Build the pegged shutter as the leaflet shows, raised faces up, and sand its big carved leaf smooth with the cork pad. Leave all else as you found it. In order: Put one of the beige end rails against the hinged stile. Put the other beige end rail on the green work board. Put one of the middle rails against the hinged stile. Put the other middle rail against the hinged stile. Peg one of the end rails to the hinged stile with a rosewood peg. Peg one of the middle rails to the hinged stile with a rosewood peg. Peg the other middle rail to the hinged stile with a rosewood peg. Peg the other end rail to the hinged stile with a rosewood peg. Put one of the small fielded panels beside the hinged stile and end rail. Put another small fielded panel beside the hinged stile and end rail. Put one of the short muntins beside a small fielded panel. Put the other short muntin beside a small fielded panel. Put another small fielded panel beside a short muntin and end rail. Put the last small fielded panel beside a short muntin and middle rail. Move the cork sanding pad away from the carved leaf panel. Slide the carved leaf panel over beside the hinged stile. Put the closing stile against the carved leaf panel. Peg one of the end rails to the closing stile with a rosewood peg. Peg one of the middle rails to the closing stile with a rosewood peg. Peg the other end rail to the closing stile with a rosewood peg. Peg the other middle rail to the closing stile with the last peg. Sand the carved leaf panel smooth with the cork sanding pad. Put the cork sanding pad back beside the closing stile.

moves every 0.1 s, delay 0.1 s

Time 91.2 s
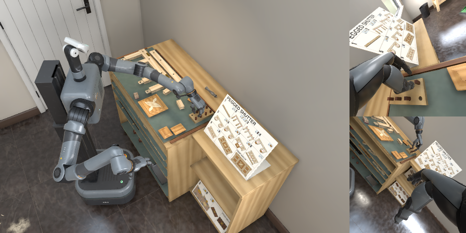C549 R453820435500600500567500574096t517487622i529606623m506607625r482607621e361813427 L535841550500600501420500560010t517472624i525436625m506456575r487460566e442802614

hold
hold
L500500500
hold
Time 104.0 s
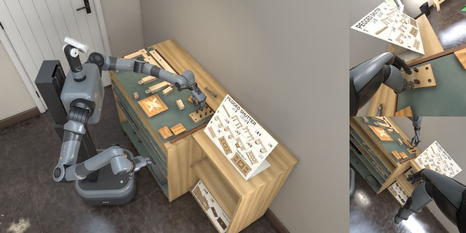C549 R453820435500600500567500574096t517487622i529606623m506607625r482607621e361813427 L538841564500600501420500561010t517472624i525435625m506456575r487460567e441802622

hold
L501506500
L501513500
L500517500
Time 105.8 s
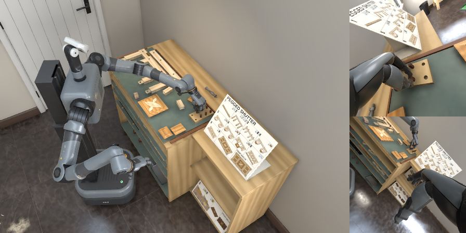C549 R453820435500600500567500574096t517487622i529606623m506607625r482607621e361813427 L538850565500600500420500561000t517465624i524443626m506456575r487460567e440805620

Lt501492497i499509496m500500498r500500498
Lt503487495i499513494m500500497r500500497
Lt503486495m500500497
Lt503486496i499513495m500500497r500500497
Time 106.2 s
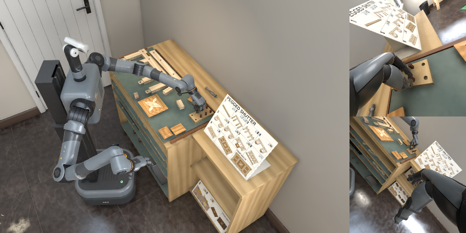C549 R453820435500600500567500574096t517487622i529606623m506607625r482607621e361813427 L538850564500600500420500561000t516465623i524445625m506456573r487460565e440805620

Lm500500497r500500497
L500495500m500500497r500500497e501495503
L500486500
L499476503i499514494m500500497r500500497
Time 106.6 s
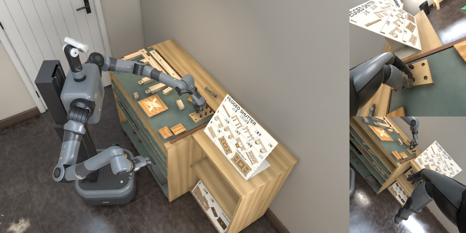C549 R453820435500600500567500574096t517487622i529606623m506607625r482607621e361813427 L538849564500600500420500561000t516463623i524444625m506456569r487460561e440805621

L496471506
L489475517
L480488532t504487496m500500497r500499498
L474497544
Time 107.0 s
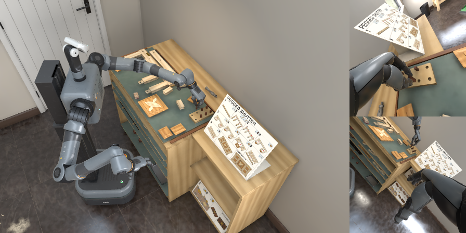C549 R453821435500600500567500574096t517487622i529606623m506607625r482607621e361813427 L536839567500600501420500561000t515464623i524444625m506456566r487460558e439802626

R500499501 L472500548
L471501548m500499499r500498499
L472501546
L472500545500501501500
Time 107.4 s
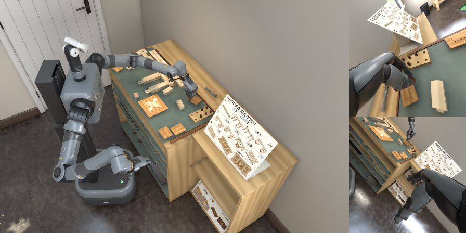C549 R453820435500600500567500574096t517487622i529606623m506607625r482607621e361813427 L524838587501600500420500560000t516464623i524444625m506456564r487458557e427805643

L472500546e467493533
L472501547e465490532
L472501547
L472500547
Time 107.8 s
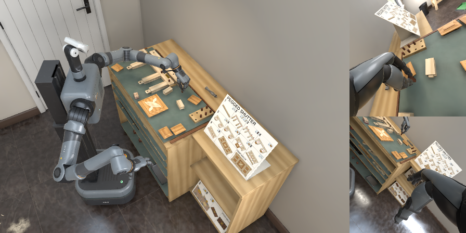C549 R453820435500600500567500574096t517487622i529606623m506607625r482607621e361813427 L512838606501600500421500561000t516464623i524445625m506455563r486457556e412802658

L472500547
L472500546
L472500547
L472500547t505487496
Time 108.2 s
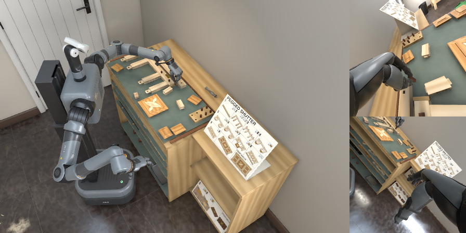C549 R453820435500600500567500574096t517487622i529606623m506607625r482607621e361813427 L500838626501600500421500561000t516464623i524445625m506455563r486457556e396797667

L472500547
L472500547
L473500546
L473500546
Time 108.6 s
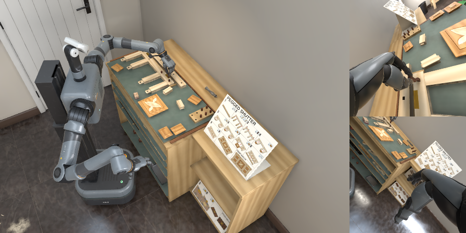C549 R453820435500600500567500574096t517487622i529606623m506607625r482607621e361813427 L487838646501600500421501561000t516464624i524444625m506455563r486457556e381789672

L473500547
L473500546
L472501547
L471501548
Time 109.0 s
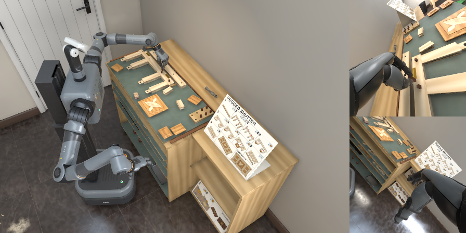C549 R453820435500600500567500574096t517487622i529606623m506607625r482607621e361813427 L476837666501600500421501561000t516464624i524444625m506455563r486457556e370786673

L471501547e486503499
L472501547e489501499
L472500547
L472500547
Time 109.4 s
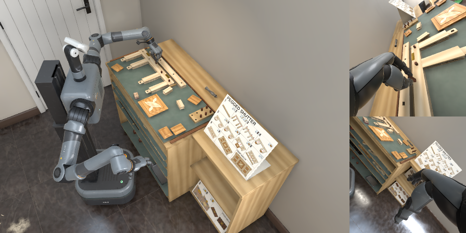C549 R453820435500600500567500574096t517487622i529606623m506607625r482607621e361813427 L463837686501600500421501561000t517464624i524444625m506455563r486457556e363788672

L472501547
L477506539
L485514526501501501500
L493515513
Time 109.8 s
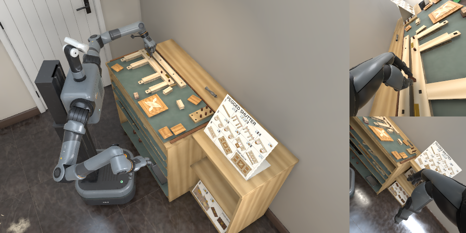C549 R453820435500600500567500574096t517487622i529606623m506607625r482607621e361813427 L451838704501600500421501561000t517464624i524444625m506455563r486457556e362790672

hold
L500502501
hold
hold
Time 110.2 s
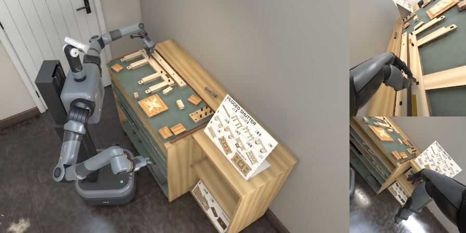C549 R453820435500600500567500574096t517487622i529606623m506607625r482607621e361813427 L450842708500600500421500562000t517464624i524444625m506455563r486457556e363791672

hold
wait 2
L498502502498495498500e494501499
L496505504497491497500
L496506504498493498500
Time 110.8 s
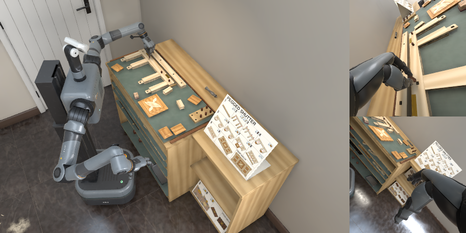C549 R453820435500600500567500574096t517487622i529606623m506607625r482607621e361813427 L450842708501600500420501559000t517464624i524444625m506455563r486457556e362791672

L499505501
L501504500
L501504499
L500505500
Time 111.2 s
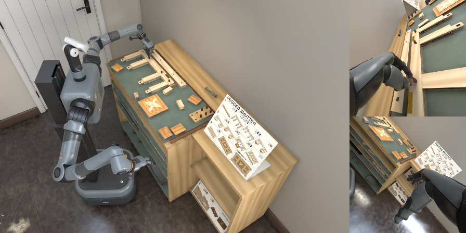C549 R453820435500600500567500574096t517487622i529606623m506607625r482607621e361813427 L449845709503600498416503554000t517464624i524444625m506455563r486457556e360793671

L500507500
L500508500
L500508500
L500508500t505486495
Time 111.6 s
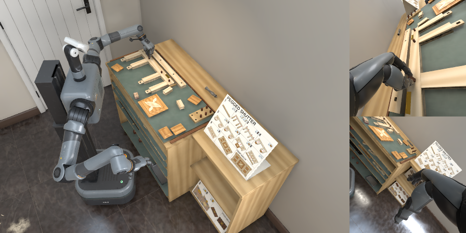C549 R453820435500600500567500574096t517487622i529606623m506607625r482607621e361813427 L449848709503600498416503554000t517464624i524444625m506455563r486457556e361794671

L500508500
L500505500
hold
hold
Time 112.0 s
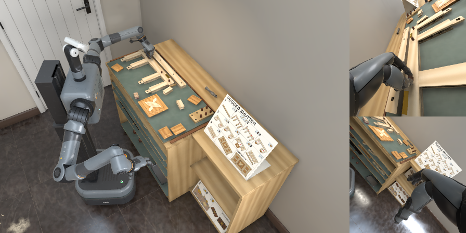C549 R453820435500600500567500574096t517487622i529606623m506607625r482607621e361813427 L449851709503600498416503554000t517464623i524444625m506455563r486457556e361795671

hold
hold
Lt502493498i499507497
Lt500499500i500501500
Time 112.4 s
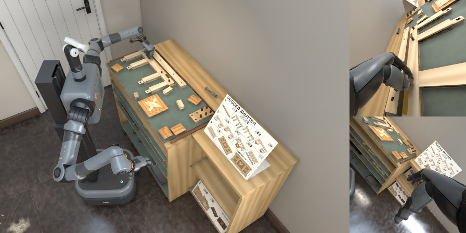C549 R453820435500600500567500574096t517487622i529606623m506607625r482607621e361813427 L449851709503600498416503554000t517464623i524444625m506455563r486457556e361795671

Lt500501500i500499500
Lt500502500i500499500
Lt500502500i500498500
Lt500503500i500498500
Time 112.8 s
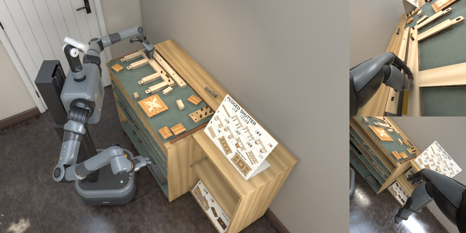C549 R453820435500600500567500574096t517487622i529606623m506607625r482607621e361813427 L449851709503600498416503554001t517466624i524442625m506455563r486457556e361795671

Lt501507500i501493500m500501504r500501504
Lt500505500m500500506r500503506
Lt500503500m500499507r500503507
Li500499500m500500506r500501505
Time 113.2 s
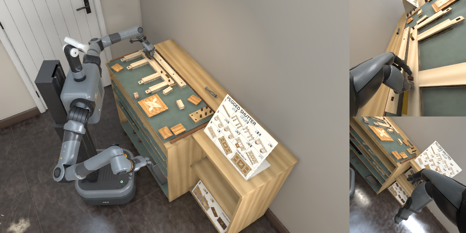C549 R453820435500600500567500574096t517487622i529606623m506607625r482607621e361813427 L449851709503600498416503554009t517472624i525436625m506456568r487459561e361795671

Lm500501505r500500504
Lm500501504r500500503
hold
hold
L500499500
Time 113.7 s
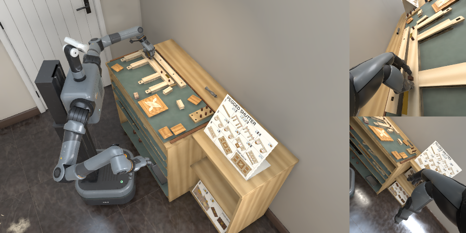C549 R453820435500600500567500574096t517487622i529606623m506607625r482607621e361813427 L449851709503600498416503554010t517472624i525435625m506456575r487460566e361795671

L500497500
L500493500
L500489500
L502483496e496491501
